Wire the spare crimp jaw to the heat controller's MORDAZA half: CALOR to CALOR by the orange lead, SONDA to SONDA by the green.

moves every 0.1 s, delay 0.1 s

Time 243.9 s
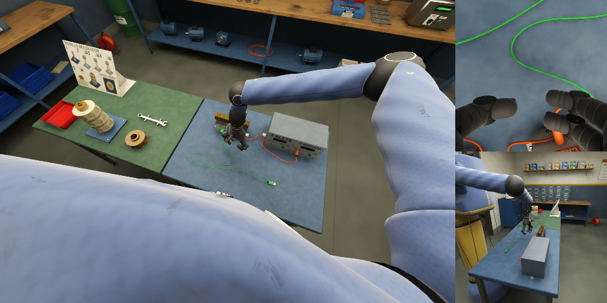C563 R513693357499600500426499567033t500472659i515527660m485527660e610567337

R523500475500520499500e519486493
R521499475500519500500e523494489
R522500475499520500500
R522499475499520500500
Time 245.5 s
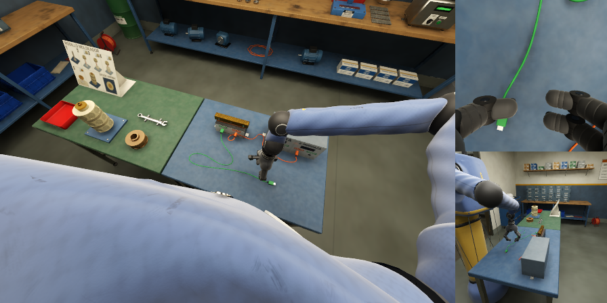C563 R547695321499600500508500600033t500472659i515527660m485527660e648574311

Re506518487
hold
hold
R499499500500500499500
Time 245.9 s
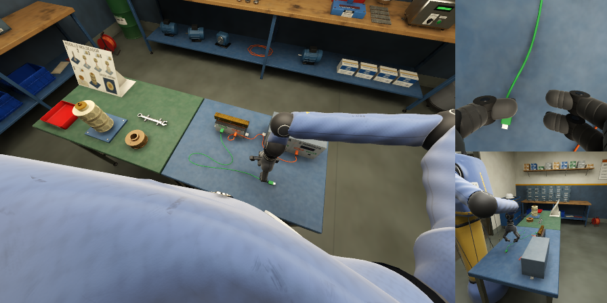C563 R548695320499600500511500599033t500472659i515527660m485527660e651584305

hold
R501500497500501500500e505513489
R504502493500502500500e510536473
R508505490500503500500e513539467
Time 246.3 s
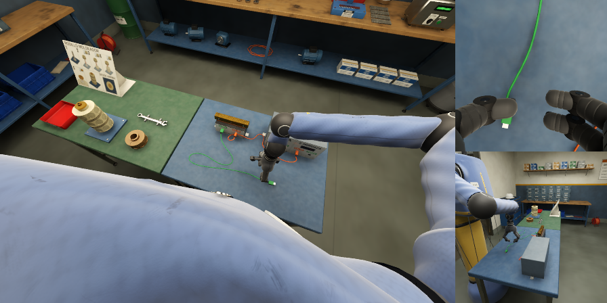C563 R549695319500600500512500599033t500472659i515527660m485527660e652586304

R510506489500504500500e514524472
R509506491501504500500e513513477
R505504494
R501501497500501500500
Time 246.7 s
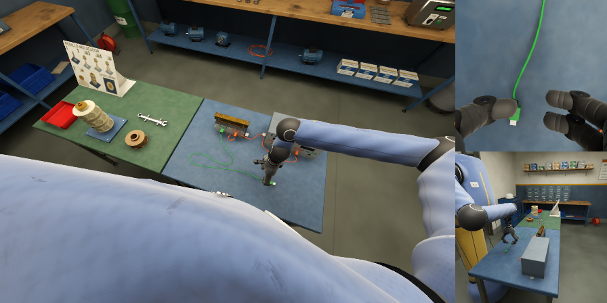C563 R553698316499600500517500599033t500472659i515527660m485527660e656598293

R499499499
hold
hold
R502503496e504497497
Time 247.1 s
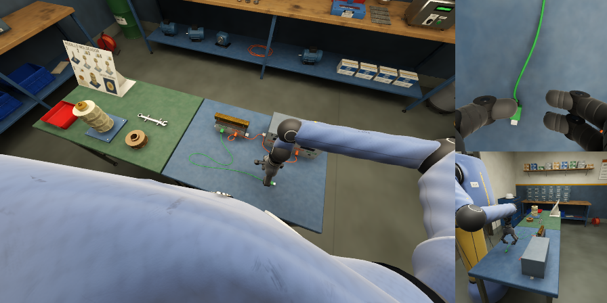C563 R553698315499600500517501598033t500472659i515527660m485527660e657598291

R504507492500501499500e507495496
R506510490e508489497
R507511489500502499500e508485499
R508513488e508484499
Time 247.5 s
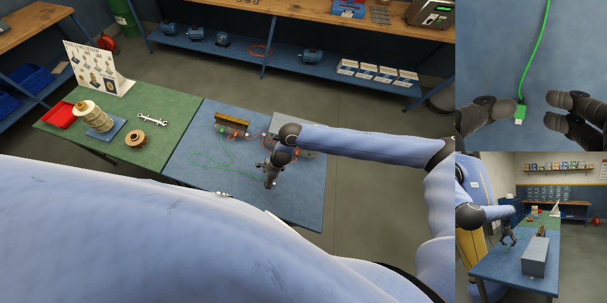C563 R556702312500600500519500598033t500472659i515527660m485527660e658596291

R508515487500501500500e508485498
R505515491500501500500e505488500
R502515495e503497498
R500514498
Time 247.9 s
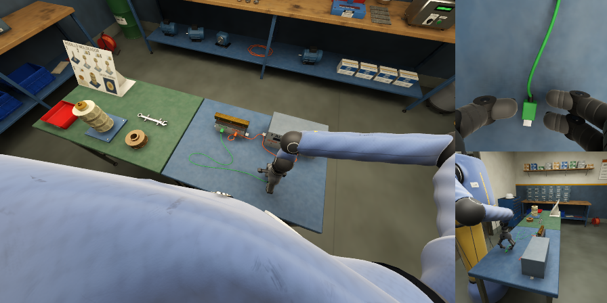C563 R559708308500600500521500598033t500472659i515527660m485527660e660590293

R499512499
R499508500
R499506500
hold
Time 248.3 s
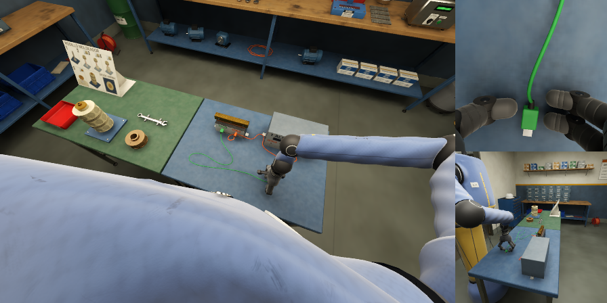C563 R559714308500600500521500598033t500472659i515527660m485527660e659592292

hold
Rt500505500i500496500m500496500
Rt500506500
Ri500496500m500496500
Rt500503500i500496500m500496500
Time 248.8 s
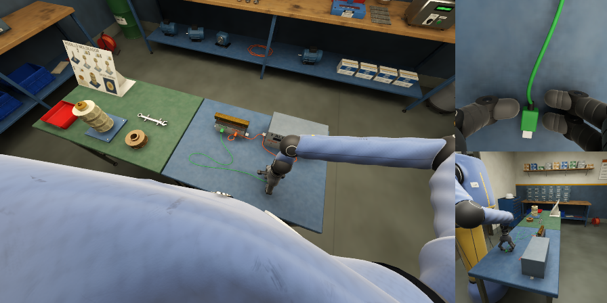C563 R559714308500600500521500598026t500476658i515524659m485524660e660593291

Ri500496501m500496501
Rt500502501i500496501m500496501
Rt500503500i500496500m500496500
Rt500504500i500495500m500495500
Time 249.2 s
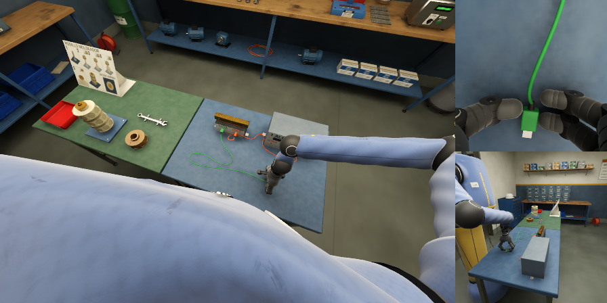C563 R559714308500600500521500598019t500479659i515520660m485519660e660593291

Rt500499500i500495500m500499500
Ri500495500m500501500
Ri500495500
Ri500495500
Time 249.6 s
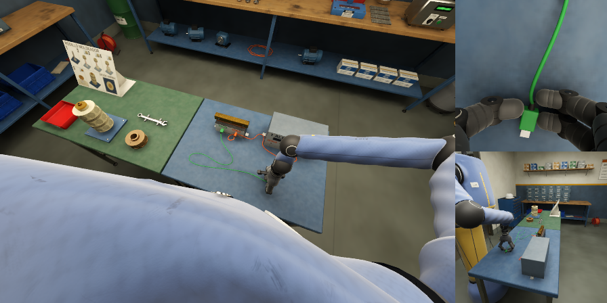C563 R559714308500600500521500598014t500479659i515514660m485518660e660593291

Ri500495500
Ri500495500
Ri500495500
Ri500495500
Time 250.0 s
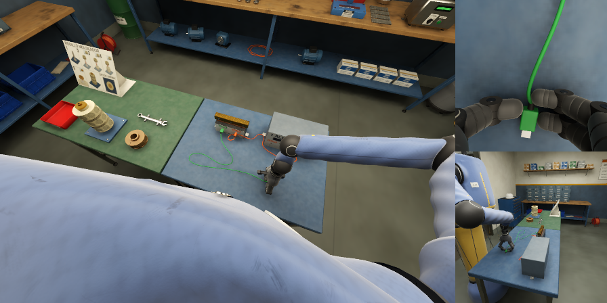C563 R559714308500600500521500598013t500479658i515509660m485518660e660593291

Rt500502500i500501500
Rt500506498i500498498m500496499
Rt500510496i500495497m500493497
Rt500512494i500492495m500490496
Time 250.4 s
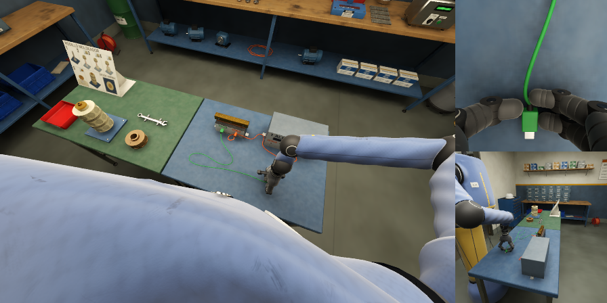C563 R559714308500600500521500598011t500480658i515507660m485519660e660593291

Ri500492496
R499500499t500507497i500495498m500493498
hold
Rt500508496m500492497
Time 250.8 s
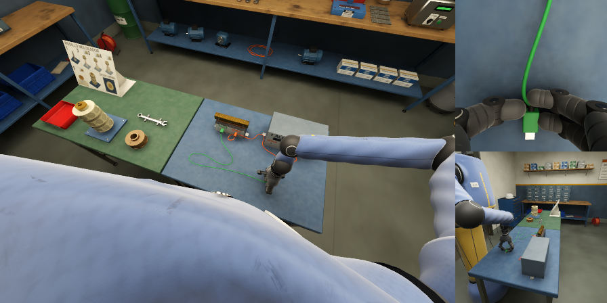C563 R559714308500600500521500598007t500482658i515504659m485519660e660593291

Rt500510496i500494497m500490497
R499499499t500511495i500493496m500489496
R499493499
R499484500i500492496
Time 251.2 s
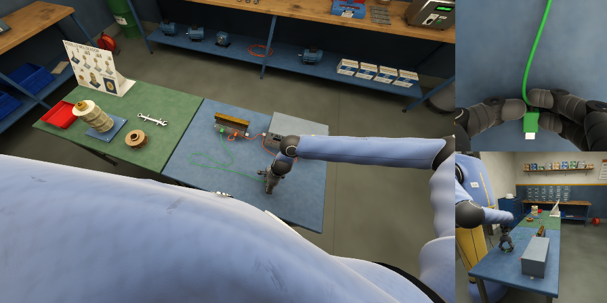C563 R559714308500600500521500598007t500483658i515505659m485519660e660593291

R501474501500496500500t500507496i500495497m500491496
R504466502501491500500m500491497e511473500
R515464504501482500500e518466492
R527466507500474500500t500509496i500494497m500490496e527464480
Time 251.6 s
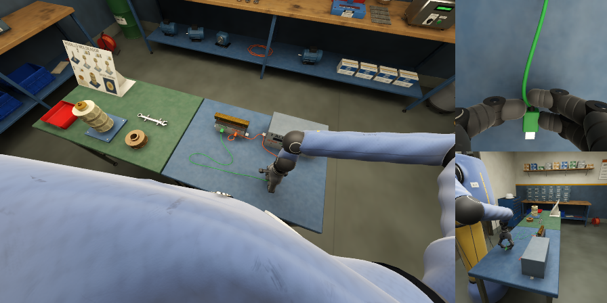C563 R560704308500600501515499599007t500482658i515504659m485519661e662586292

R536477509500470501500t500510495i500493496m500489495e531469468
R540489510500468501500t500511495i500492496m500488495e530476463
R539498510501467501500e527484461
R539503510501467501500e523488462
